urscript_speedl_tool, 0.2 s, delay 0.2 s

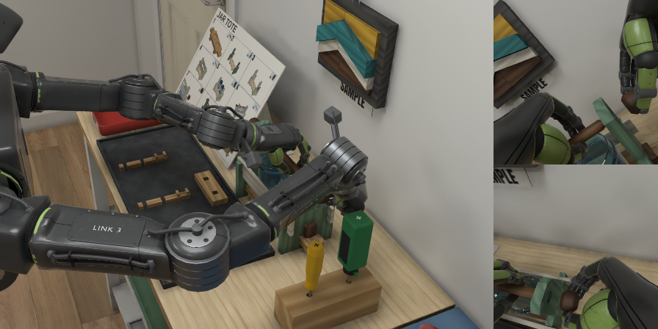R 168 750 961, -47 77 43, 88 34 34, 24, tips 16 27 124, 23 67 125, 6 64 125, -10 43 56, -22 42 51. L 120 748 1056, 38 91 19, -81 42 -40, 10, tips 15 -32 124, 23 -57 126, 7 -57 125, -10 -43 55, -22 -42 50. Base. Camera 916, 1 57 82, 100 -2 0

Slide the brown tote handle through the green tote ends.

speedl(in_tool([0.000, 0.000, 0.000, 0.00, 0.00, 0.00]), a=5) # right
rq_move(233) # right
set_thumb([0.000, 0.000, 0.000]) # right
set_index([0.000, 0.000, 0.000]) # right
set_middle([0.000, 0.000, 0.000]) # right
set_ring([0.000, 0.000, 0.000]) # right
set_little([0.000, 0.000, 0.000]) # right
speedl(in_tool([0.031, 0.003, -0.002, 0.00, 0.00, 0.00]), a=5) # left
rq_move(255) # left
set_thumb([0.000, 0.000, 0.000]) # left
set_index([0.000, 0.000, 0.000]) # left
set_middle([0.000, 0.000, 0.000]) # left
set_ring([0.000, 0.000, 0.000]) # left
set_little([0.000, 0.000, 0.000]) # left
set_base([0.000, 0.000, 0.00])
